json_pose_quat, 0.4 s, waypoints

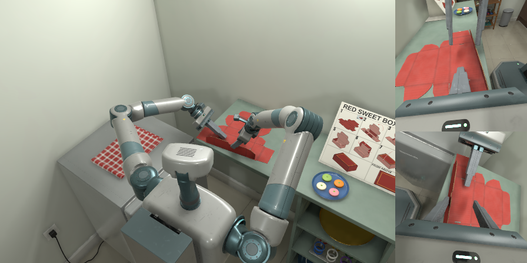R 600 160 58, 13 51 -85, 97 9 21, 76. L 616 251 18, 9 -79 -61, -99 -10 -2, 0. Base. Camera -424 -481 1316, 54 47 -70, 58 -81 -9
{"right": {"position": [0.600, 0.160, 0.058], "rotation": [0.123, -0.626, -0.729, -0.247], "gripper": 0.076}, "left": {"position": [0.616, 0.251, 0.018], "rotation": [0.292, 0.663, -0.602, 0.335], "gripper": 0.000}, "base": [0.000, 0.000, 0.000]}

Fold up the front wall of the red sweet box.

{"right": {"position": [0.632, 0.164, 0.043], "rotation": [0.121, -0.626, -0.729, -0.250]}, "left": {"position": [0.614, 0.252, -0.007], "rotation": [0.286, 0.672, -0.607, 0.313]}}
